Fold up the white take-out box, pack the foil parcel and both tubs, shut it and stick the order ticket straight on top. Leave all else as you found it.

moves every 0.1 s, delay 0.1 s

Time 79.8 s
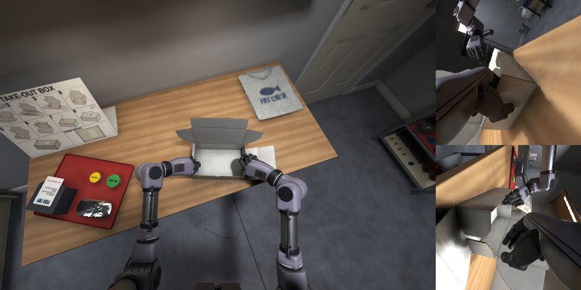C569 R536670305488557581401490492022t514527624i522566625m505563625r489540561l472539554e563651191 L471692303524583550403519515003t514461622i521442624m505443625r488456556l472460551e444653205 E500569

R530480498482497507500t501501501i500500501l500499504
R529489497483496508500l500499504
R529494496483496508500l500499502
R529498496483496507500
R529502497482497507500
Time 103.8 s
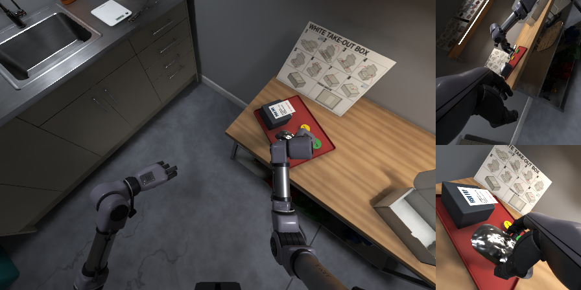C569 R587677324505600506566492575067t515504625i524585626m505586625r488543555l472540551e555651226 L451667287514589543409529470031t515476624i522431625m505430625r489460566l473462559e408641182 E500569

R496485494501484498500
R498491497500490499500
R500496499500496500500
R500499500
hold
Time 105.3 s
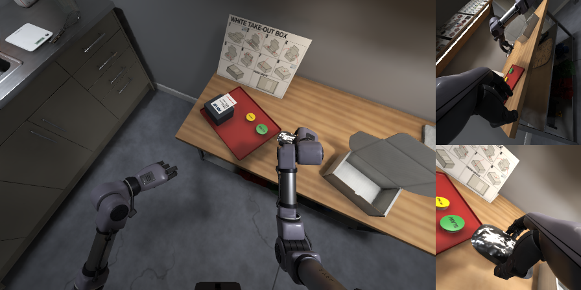C569 R586672323505599509551490586067t515504625i524585626m505586625r488543555l472540551e554652222 L451667287514589543409529470031t515476624i522431625m505430625r489460566l473462559e405641180 E500569

B499437429
B499443436
B499449443
B499461455
B500472467
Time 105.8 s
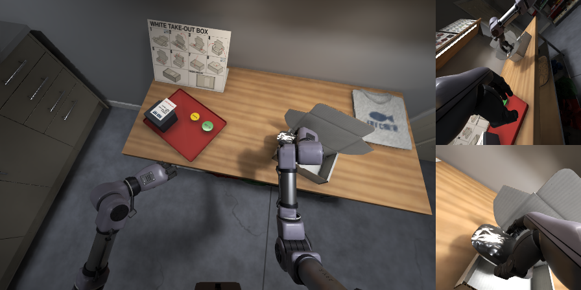C569 R586672323505599509551490586066t515504625i524585626m505586625r488543555l472540551e558652221 L451667287514589543409529470031t515476624i522431625m505430625r489460566l473462559e409641182 E500569

B501485483
hold
hold
R499500500
hold
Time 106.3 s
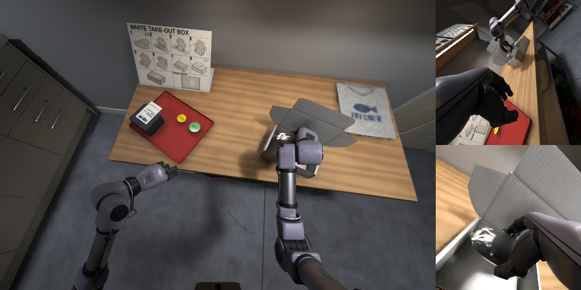C569 R585672323505599509551490586066t515504625i524585626m505586625r488543555l472540551e559652221 L451667287514589543409529470031t515476624i522431625m505430625r489460566l473462559e409641182 E500569

hold
hold
hold
R498516503
R497532506
R498539506
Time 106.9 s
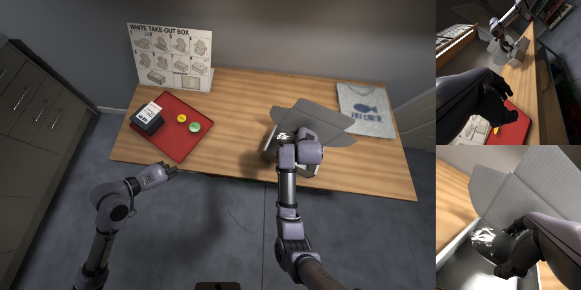C569 R585677323505599509551490585066t515504625i524585626m505586625r488543555l472540551e557652221 L451667287514589543409529470031t515476624i522431625m505430625r489460566l473462559e408641182 E500569

R501535504
R502531503
R501528502
R500522502
R501518501
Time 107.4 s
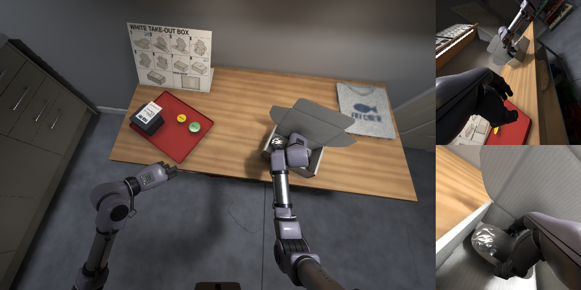C569 R585692325505599508551490586066t515504625i524585626m505586625r488543555l472540551e558652220 L451667287514589543409529470031t515476624i522431625m505430625r489460566l473462559e408641182 E500569

R501510500
R500503500
hold
hold
Rt500511500i500495500m500495500
Rt501500500i500499500m500499500
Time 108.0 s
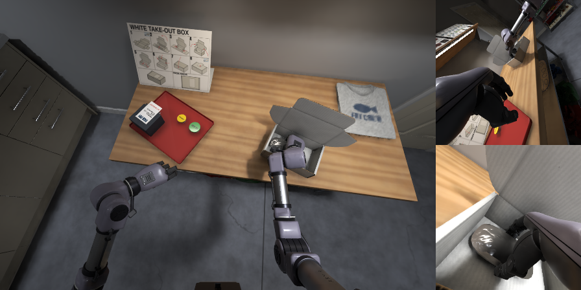C569 R585697325505599509551490585067t515504625i524585626m505586625r488543555l472540551e558652220 L451667287514589543409529470031t515476624i522431625m505430625r489460566l473462559e408641182 E500569

Rt500499500i500501500m500501500
Rt500499500
Ri500501500m500501499
Rt500499500i500501500
Rt500496500i500503500m500504499
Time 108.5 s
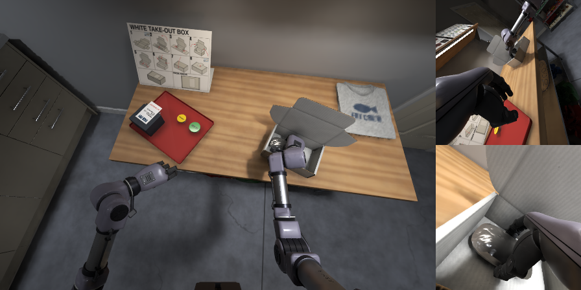C569 R585697325505599509551490585071t515503624i524588626m505588626r488543555l472540551e558652220 L451667287514589543409529470031t515476624i522431625m505430625r489460566l473462559e408641182 E500569

Rt500495500i500503500m500504500
Rt500495500m500504500
Rt500495500m500504500
Rt500495500
Rm500504499
hold
Ri500502499m500505499r500497510l501497509
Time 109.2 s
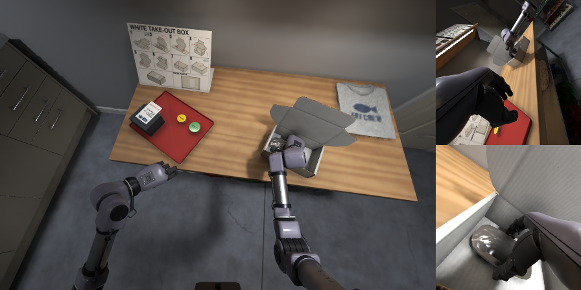C569 R585697325505600508551490585077t515499625i525591626m505591625r488543555l472540551e558652220 L451667287514589543409529470031t515476624i522431625m505430625r489460566l473462559e408641182 E500569

R500493499t500499500i500502500m500503500r501497511
R499478498t500504500i500499500m500499500r500498508l500499507
R499465498t501512501i500494501m500494500r500501500l500501499
R498460497t501519501i499490501m500490500r500500497l500500497
R498459495500499500500t500498499i500503500m500503500r500500501l500500501
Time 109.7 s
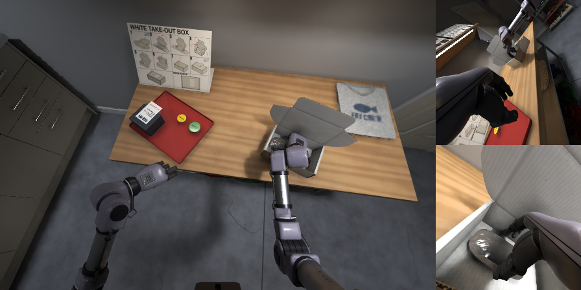C569 R585687325505599509551490585069t515505626i524589626m505589625r489541564l473538558e557652220 L451667287514589543409529470031t515476624i522431625m505430625r489460566l473462559e408641182 E500569

R497459494499498500500
R496469493498495501500r500500503
R494483492496490502500l500500501
R494496490494486503500
R494500489493485503500
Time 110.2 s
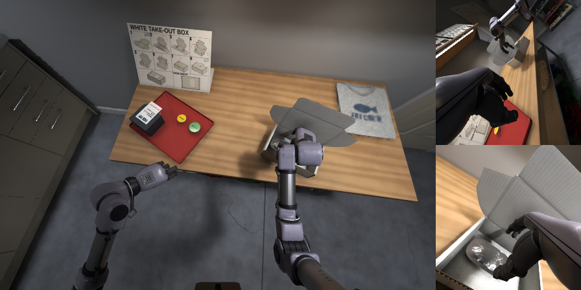C569 R582672321503600506542493591078t515501624i525593626m505593625r489540566l473538560e560652220 L451667287514589543409529470031t515476624i522431625m505430625r489460566l473462559e408641182 E500569

R495500492495489502500
hold
R499500499499498501500
hold
R501499501500500500500
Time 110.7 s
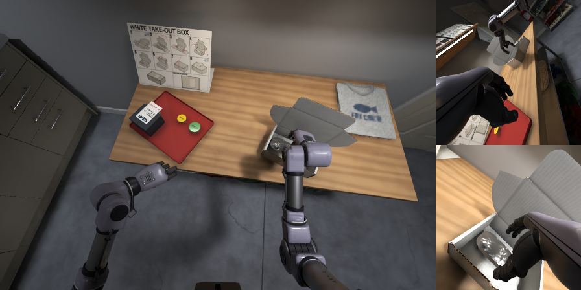C569 R581672318500600500529500596078t515500624i525593626m505593625r489540566l473538560e563652219 L451667287514589543409529470031t515476624i522431625m505430625r489460566l473462559e408641182 E500569

B501504504
R500500500 B504512515
B508525531
B512538547
B514549560
